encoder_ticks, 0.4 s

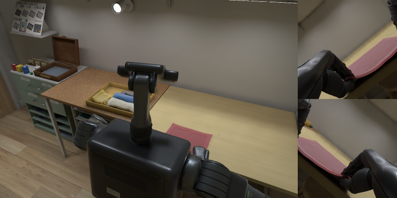R joints 37 53 -83 135 -45 -68 88, 407 -118 786, 66 14 -74, 71 20 68, 0, tips 16 34 125, 22 48 125, 4 47 126, -12 47 122, -28 49 109. L joints 59 35 -107 131 -39 -94 94, 406 59 785, 67 -8 -74, -73 14 -67, 0, tips 16 -32 123, 22 -46 124, 4 -45 125, -12 -47 122, -28 -49 109. Torso joints 208. Base. Camera -365 -230 1602, 76 38 -54, 44 -90 -1
2467,2656,1104,3587,1531,1276,3054,0,16,34,125,22,48,125,4,47,126,-12,47,122,-28,49,109,2718,2450,827,3544,1609,974,3122,0,16,-32,123,22,-46,124,4,-45,125,-12,-47,122,-28,-49,109,208,0,0,2048

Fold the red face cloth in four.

2561,2662,1156,3632,1798,1260,2969,0,16,54,118,20,38,121,4,41,123,-12,47,122,-28,50,109,2782,2469,910,3587,1819,1006,3102,0,17,-45,119,20,-38,121,5,-42,123,-12,-47,122,-28,-50,109,207,0,0,2048
